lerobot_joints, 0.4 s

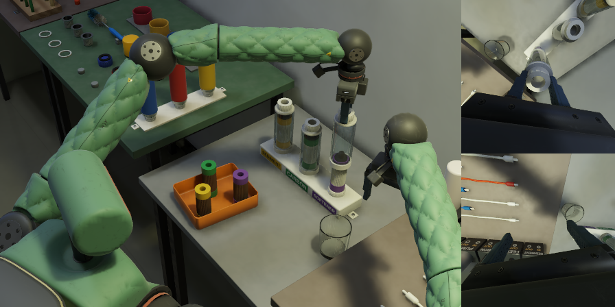R joints 154 69 -129 114 -63 102 -140, 591 -453 233, 0 0 -100, 0 100 0, 110. L joints 126 -2 -115 62 -46 87 161, 839 -206 235, 0 0 -100, 96 29 0, 43. Torso joints 508. Camera -467 -785 1292, 61 45 -65, 58 -81 -2
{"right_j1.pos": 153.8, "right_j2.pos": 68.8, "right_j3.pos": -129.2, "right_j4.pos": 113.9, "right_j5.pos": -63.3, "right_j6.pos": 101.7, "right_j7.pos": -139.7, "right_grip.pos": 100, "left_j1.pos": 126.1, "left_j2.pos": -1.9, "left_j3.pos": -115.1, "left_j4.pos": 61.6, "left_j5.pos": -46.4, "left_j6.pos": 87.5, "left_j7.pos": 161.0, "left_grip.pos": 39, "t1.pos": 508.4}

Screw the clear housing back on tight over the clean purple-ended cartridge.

{"right_j1.pos": 153.8, "right_j2.pos": 68.8, "right_j3.pos": -129.2, "right_j4.pos": 114.0, "right_j5.pos": -63.3, "right_j6.pos": 101.7, "right_j7.pos": -139.7, "right_grip.pos": 100, "left_j1.pos": 122.9, "left_j2.pos": -0.9, "left_j3.pos": -116.9, "left_j4.pos": 67.0, "left_j5.pos": -48.8, "left_j6.pos": 81.3, "left_j7.pos": 163.3, "left_grip.pos": 26, "t1.pos": 508.5}
